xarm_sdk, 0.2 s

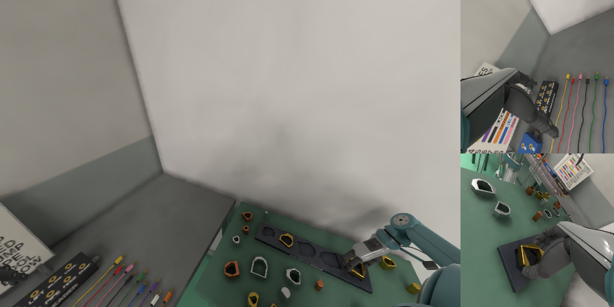R 170 -582 48, 0 -1 -100, 38 93 -1, 52, tips 16 12 124, 24 80 125, 6 80 125. L 409 341 257, 0 0 -100, -100 0 0, 96, tips 15 12 123, 21 -106 124, 4 -106 125. Base. Head -25 30. Camera 108 -38 690, 79 -36 -50, -42 -91 0
right.set_servo_cartesian([170.0, -582.0, 47.8, -179.7, 0.4, 157.8])
right.set_gripper_position(464)
right.move_thumb(15.6, 12.3, 124.4)
right.move_index(23.5, 79.7, 125.3)
right.move_middle(5.9, 79.7, 125.4)
left.set_servo_cartesian([408.5, 341.1, 257.0, 180.0, 0.0, -90.0])
left.set_gripper_position(850)
left.move_thumb(15.2, 12.0, 123.1)
left.move_index(21.2, -105.7, 124.2)
left.move_middle(4.1, -106.2, 125.3)
base.move(0.0, 0.0, 0.0)
head.move(-24.9, 30.0)

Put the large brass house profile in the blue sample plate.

right.set_servo_cartesian([169.5, -582.8, 41.1, -179.7, 0.4, 158.3])
right.set_gripper_position(335)
right.move_thumb(17.1, 34.8, 120.5)
right.move_index(22.7, 68.1, 123.4)
right.move_middle(6.3, 68.2, 122.3)
left.set_servo_cartesian([408.5, 341.2, 257.0, 180.0, 0.0, -90.0])
base.move(-0.1, 0.1, 0.0)
head.move(-24.8, 30.1)
